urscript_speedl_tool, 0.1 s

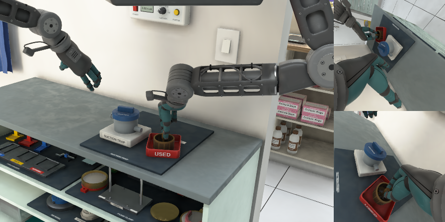R 16 497 1042, 0 100 0, -18 -1 98, 2, tips 15 35 124, 16 58 125, 6 45 63, -10 43 56. L -267 374 1165, -12 67 73, -87 -43 25, 96, tips 15 12 123, 21 -104 125, 4 -107 125, -13 -107 122. Base. Camera 1422, 2 38 93, 100 -4 0

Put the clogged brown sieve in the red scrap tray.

speedl(in_tool([0.000, 0.000, 0.000, 0.00, 0.00, 0.00]), a=5) # right
rq_move(253) # right
set_thumb([-0.014, -0.131, 0.041]) # right
set_index([-0.019, 0.125, 0.039]) # right
set_middle([0.000, 0.000, 0.000]) # right
set_ring([0.000, 0.000, 0.000]) # right
speedl(in_tool([0.000, 0.000, 0.000, 0.00, 0.00, 0.00]), a=5) # left
rq_move(0) # left
set_thumb([0.000, 0.000, 0.000]) # left
set_index([0.000, 0.000, 0.000]) # left
set_middle([0.000, 0.000, 0.000]) # left
set_ring([0.000, 0.000, 0.000]) # left
set_base([0.000, 0.000, 0.00])
